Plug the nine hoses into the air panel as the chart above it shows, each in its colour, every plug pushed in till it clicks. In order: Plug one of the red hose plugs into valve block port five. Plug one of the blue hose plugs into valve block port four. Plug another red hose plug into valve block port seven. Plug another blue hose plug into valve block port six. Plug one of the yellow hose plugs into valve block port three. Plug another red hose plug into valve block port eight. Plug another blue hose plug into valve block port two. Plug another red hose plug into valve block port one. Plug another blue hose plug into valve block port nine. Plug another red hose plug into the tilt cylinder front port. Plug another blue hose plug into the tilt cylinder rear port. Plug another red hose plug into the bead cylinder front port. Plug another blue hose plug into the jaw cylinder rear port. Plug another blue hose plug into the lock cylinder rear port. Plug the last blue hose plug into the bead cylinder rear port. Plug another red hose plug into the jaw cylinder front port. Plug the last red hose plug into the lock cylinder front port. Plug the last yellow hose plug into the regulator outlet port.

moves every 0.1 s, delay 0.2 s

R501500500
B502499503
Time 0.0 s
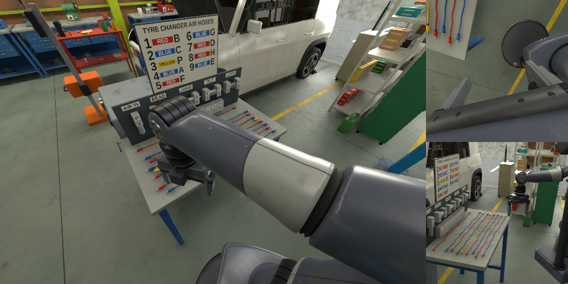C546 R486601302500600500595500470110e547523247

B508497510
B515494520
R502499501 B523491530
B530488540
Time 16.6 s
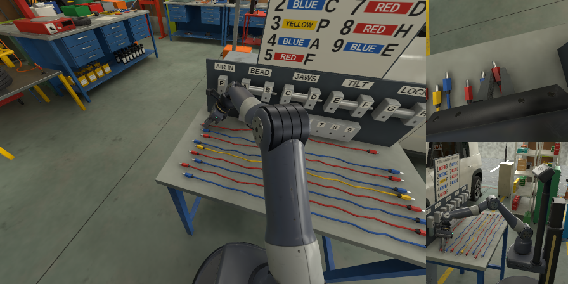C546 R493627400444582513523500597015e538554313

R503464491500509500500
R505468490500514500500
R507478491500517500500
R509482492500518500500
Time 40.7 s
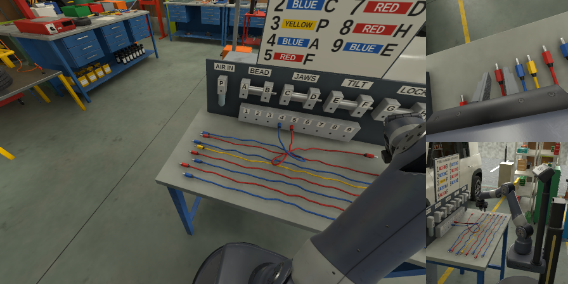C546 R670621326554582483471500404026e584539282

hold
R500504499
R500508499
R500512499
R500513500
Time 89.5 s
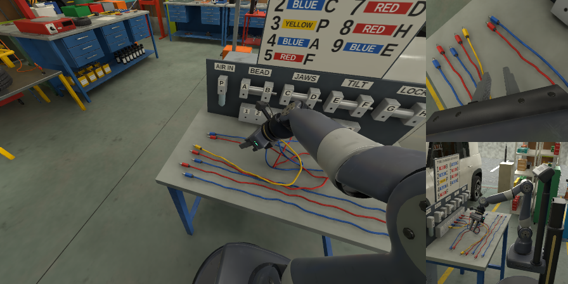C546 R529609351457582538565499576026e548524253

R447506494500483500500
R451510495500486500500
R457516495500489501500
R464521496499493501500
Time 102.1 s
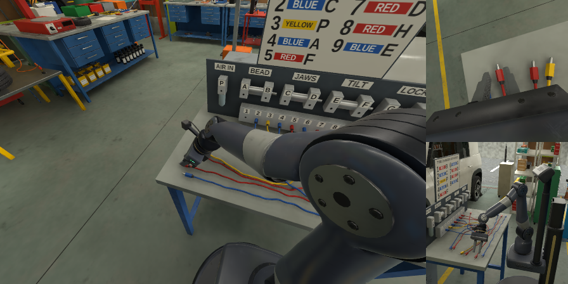C546 R475621341445582518531500595026e538526267

R501513500
R501512499
R502509500
R501504500
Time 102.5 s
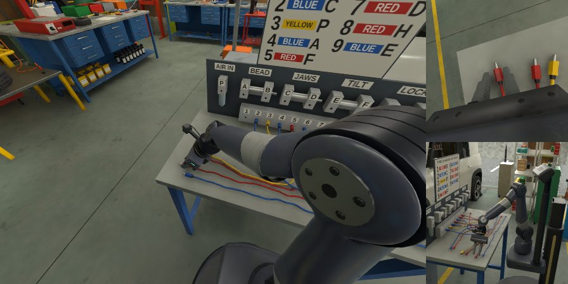C546 R476626341445582519532500595026e537527269

hold
hold
R501500499500500500473
hold
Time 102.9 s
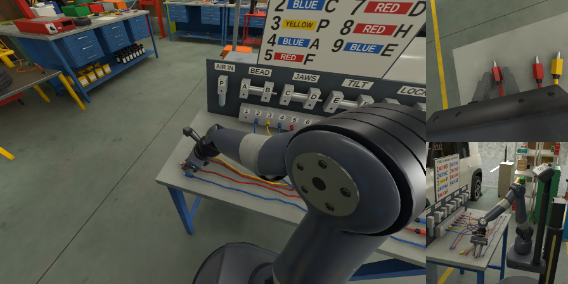C546 R476629341445582519532500595026e536528271

hold
R501499500
hold
hold
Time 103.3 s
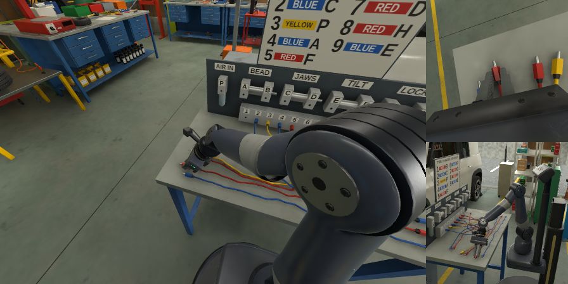C546 R476629341445582519532500595015e536528271

hold
R501492499
R502482500500501500500
R505472502500505500500
R508467505500510500500
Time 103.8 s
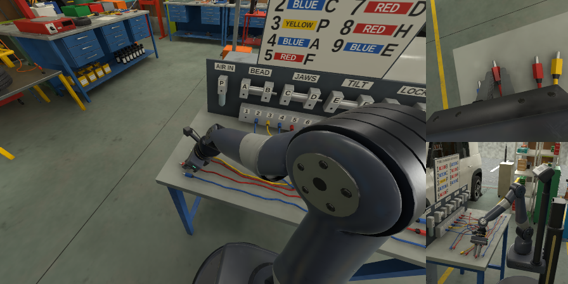C546 R476628341445582519532500595015e537527270

R512474507500514500500
R514484510500517500500
R515490511500518500500
R516491511500518500500
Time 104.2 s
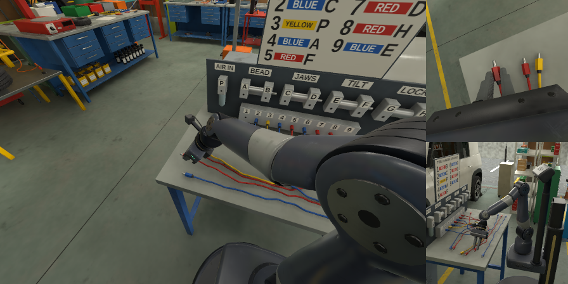C546 R479616343448582526545500589015e540525262

R516491510500518500500
R516491510500519499500
R516491510500519499500
R515491511500518500500
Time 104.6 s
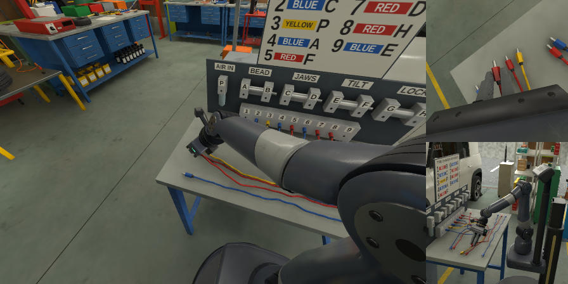C546 R484612347455582537564500577015e543524258

R516491511500518500500
R517491511500519500500
R517492512500519500500
R519494514500518500500
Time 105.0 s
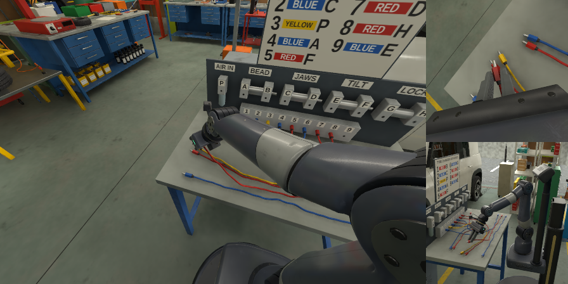C546 R491609352467582547583501556015e543524256

R522496516500518499500
R525497518500519499500
R528500521501519500500
R532502524501518500500
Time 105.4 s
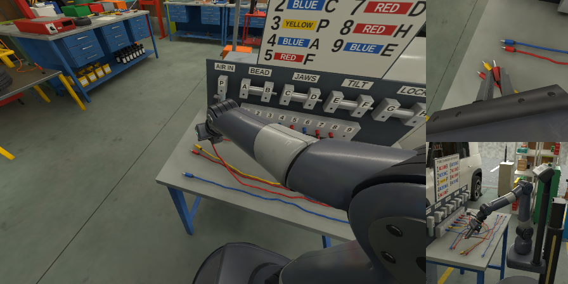C546 R500606359484582555596500528015e543524257

R535505528500518500500
R538508531500518500500
R540511533500517500500
R540511533501516499500
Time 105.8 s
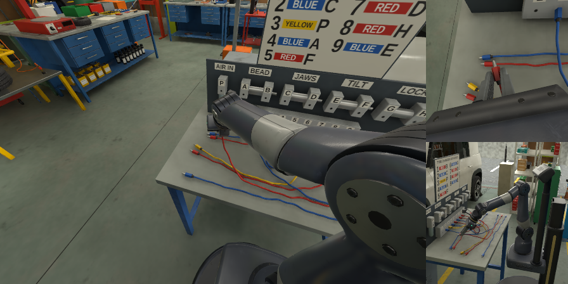C546 R513607369499582557600500501015e541525264

R536513532501514499500
R530514530500511500500
R524515528500508500500
R519516525501505500500
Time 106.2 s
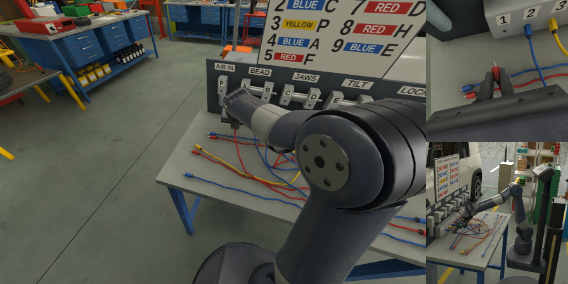C546 R528611382512582556598500480015e540529277

R511513518501502500500
R506508512
R503504505
R501501501
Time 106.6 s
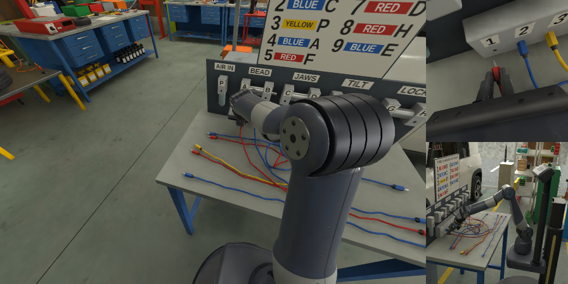C546 R537619395517582554595500469015e540534288

hold
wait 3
R500498499
hold
R500499499
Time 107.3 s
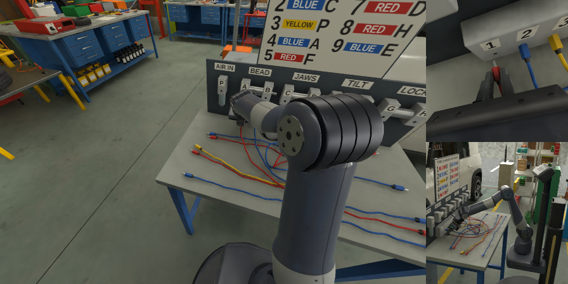C546 R538620396517582555595500469015e540535290

hold
hold
R505499500500501500500
R508498502
R507498503
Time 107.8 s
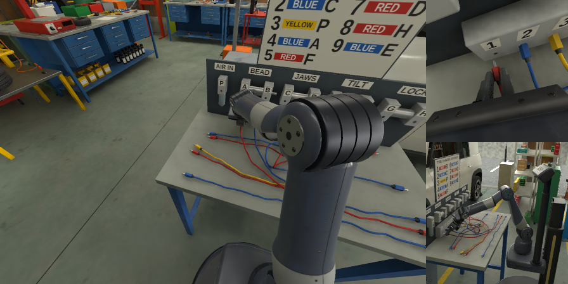C546 R538620396517582555595500469015e540535290

R504499504
R503499506
R504499508
R504499508
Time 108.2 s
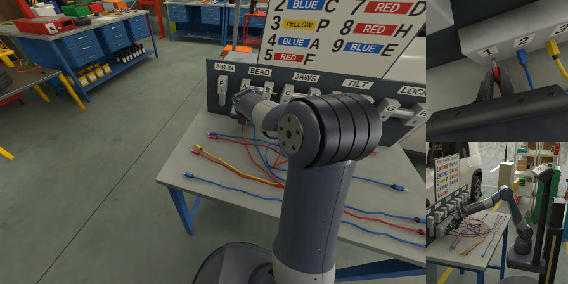C546 R540620398518582554595500469015e541535291

R504500509501500500500
R504500510
R504500510
hold
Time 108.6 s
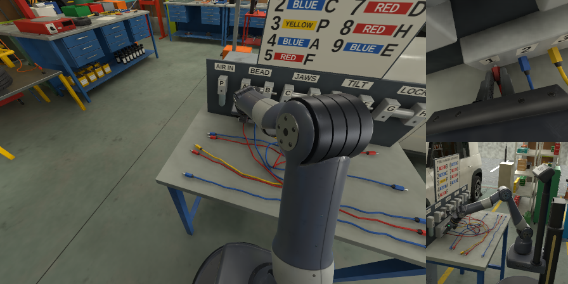C546 R541619402518582554595500468015e541537293

hold
R501500501
R500500498
R500500497
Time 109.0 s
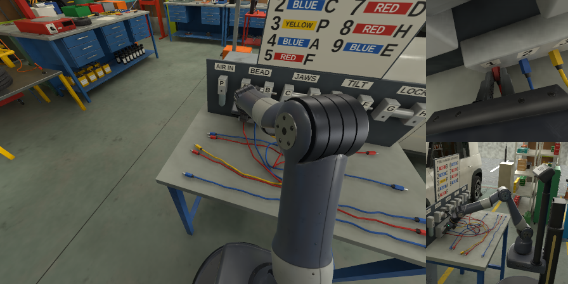C546 R542619403518582554595500468015e542538295

hold
hold
R500499498499501500515
R500499498499501500511
R500499498500500500500
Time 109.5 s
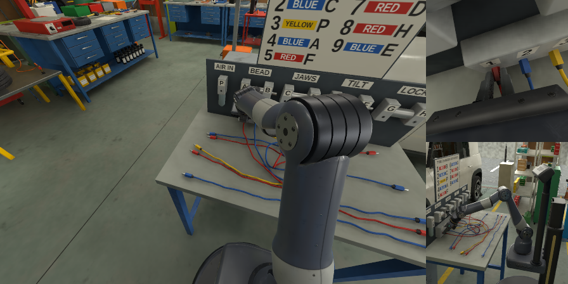C546 R541620402518581555595500469015e541537293

hold
R500496496
R498490491
R497480482500501500500
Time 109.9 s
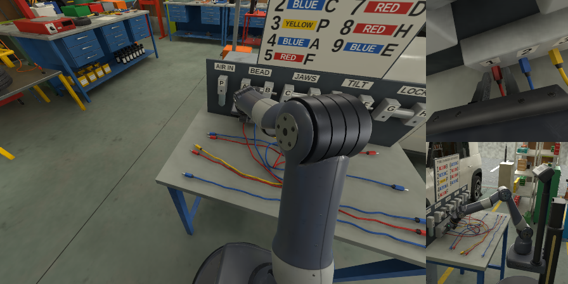C546 R541620402518582555595500468026e541537293

R498470472500502500500
R507470463500505500500
R520479458500510500500
R532490457500514500500
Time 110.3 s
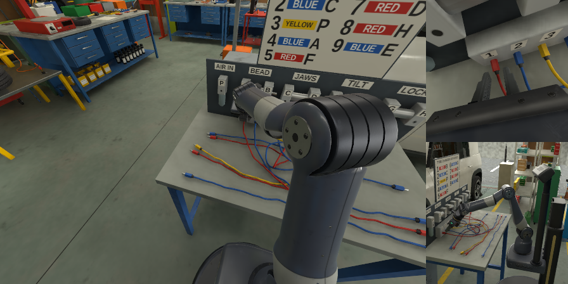C546 R540614396519582555595500467026e542533285

R538497457500516500500
R540500458500516500500
R541501459499516500500
R542502459499517500500
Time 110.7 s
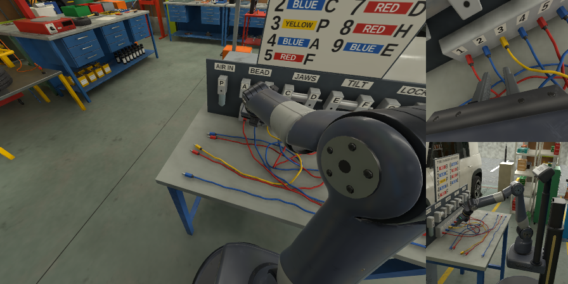C546 R552606377529581551587500450026e545527269

R541502458500517500500
R540501459500517500500
R540501459499516500500
R541501458499516499500
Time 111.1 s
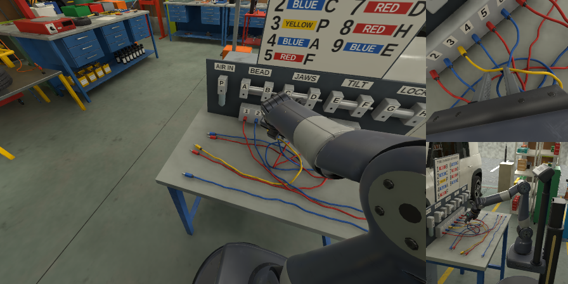C546 R569607359540582542572501431026e548524257

R541501458500517499500
R541501459500517500500
R541501459499517500500
R541501458499517500500
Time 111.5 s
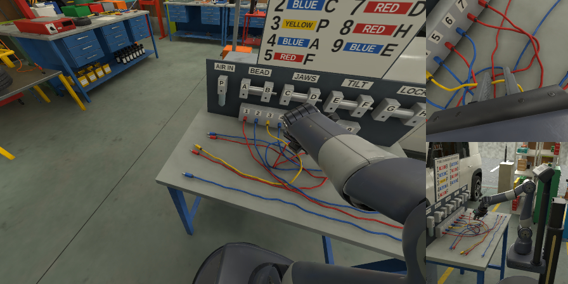C546 R587608341549582531553501415026e548524247

R541501459500516500500
R541501459500516499500
R540502459499516499500
R540502459499517500500
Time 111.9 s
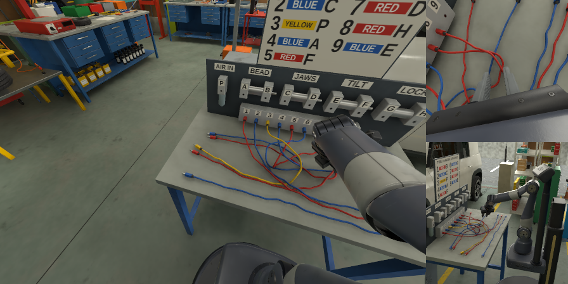C546 R602608325553582520534501406026e546524241

R540501459499517500500
R541501459499516500500
R541501459500516499500
R540502460500516499500
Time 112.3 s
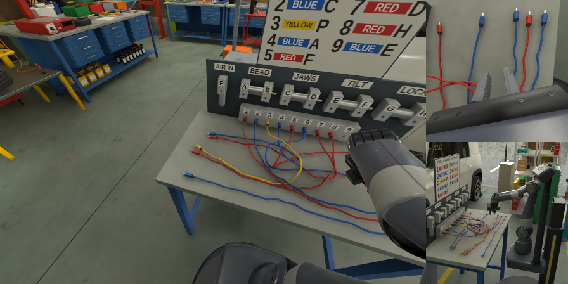C546 R621609305557582504507500400026e544524241

R539503460499515500500
R538506462499514500500
R535511465500512499500
R531516469500508499500
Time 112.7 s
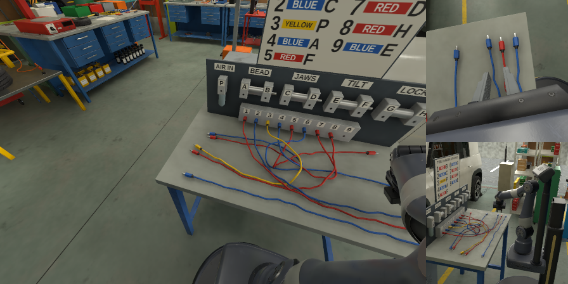C546 R638610288556582491484500401026e547524246

R527520473499505500500
R521520480499503500500
R513516488
R507509493
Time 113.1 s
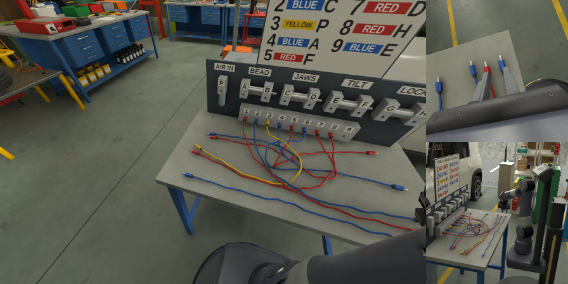C546 R650615275554582484471500404026e556524251

R503503497
hold
hold
hold
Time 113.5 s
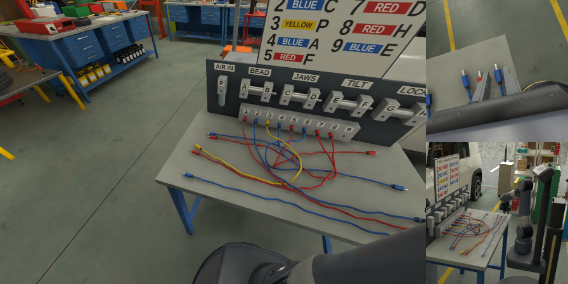C546 R655621270554582483470500405026e560525252

hold
R500501501
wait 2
R500500500
hold
R500501500
R500504500
R500508500
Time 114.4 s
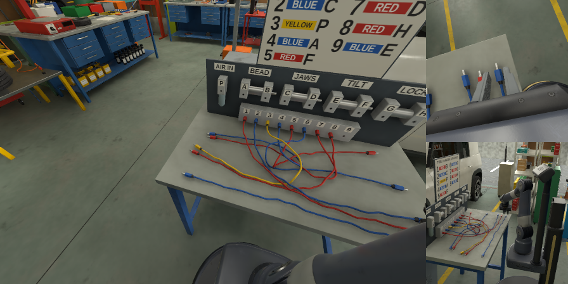C546 R655622271554582483470500405026e561525252

R500512500
R500514500
R500512501500501499500
R500509501
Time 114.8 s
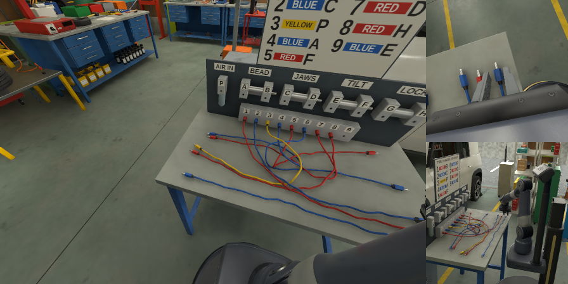C546 R655624271554582483470500405026e563525253

R500505500
hold
hold
R500500500500500501473
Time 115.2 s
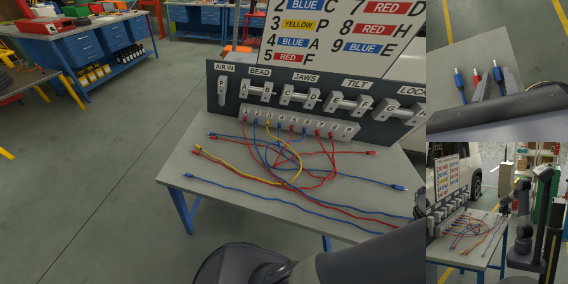C546 R655629271555582482469500405026e565526255

hold
R500500500500500500500
hold
hold
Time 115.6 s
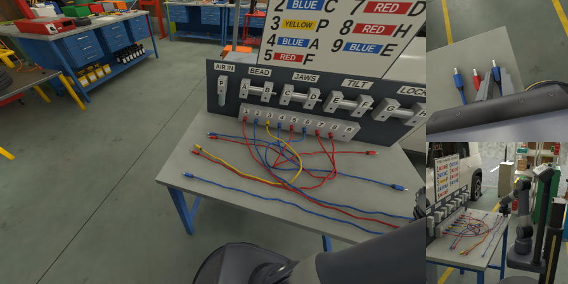C546 R655629271554582482469500405017e566526255

hold
R500492500
R499483501500499500500
R498473506500495500500
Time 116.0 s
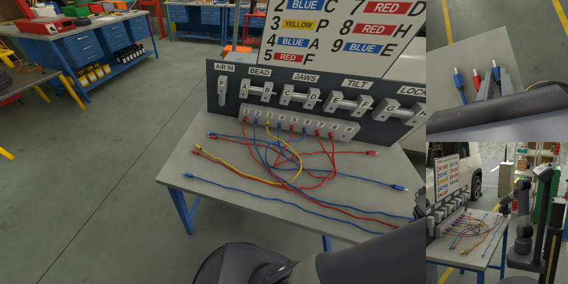C546 R655629271554582482469500405015e565526255

R497468511500491500500
R496475516500486500500
R495486520500483500500
R495492522500482500500
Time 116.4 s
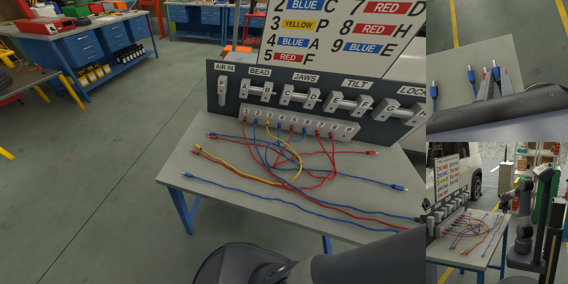C546 R654617274556582487479500402015e558524251

R495493522500481501500
R495493521501481501500
R495492521501482500500
R495493521500482500500
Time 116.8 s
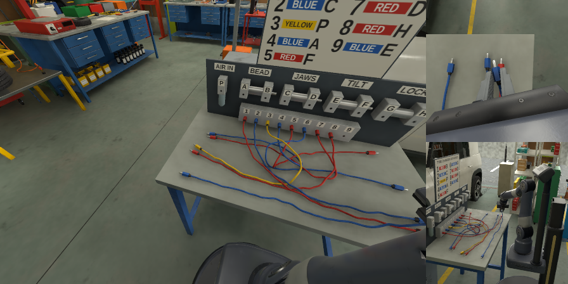C546 R652614284557582503506499400015e553524249

R495493522500482500500
R494493523500481500500
R494493523500481501500
R494494525501481501500
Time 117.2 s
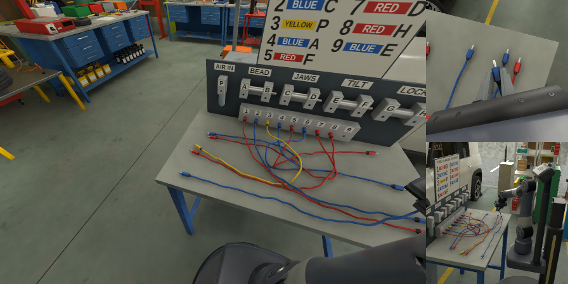C546 R650610293554582518533500405015e551524248

R494496529501481500500
R493498532500482500500
R492499536500482500500
R492501539500481500500
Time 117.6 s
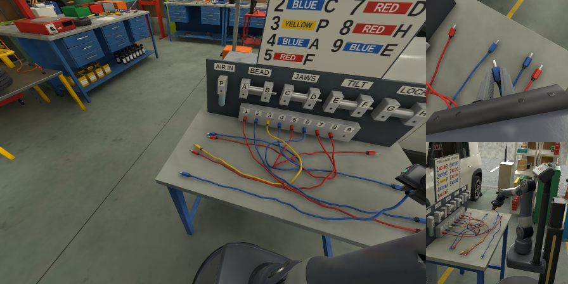C546 R647608305547582533558500418015e552524249

R492503543501481500500
R491505549501482501500
R490507552500483501500
R491509552500483500500
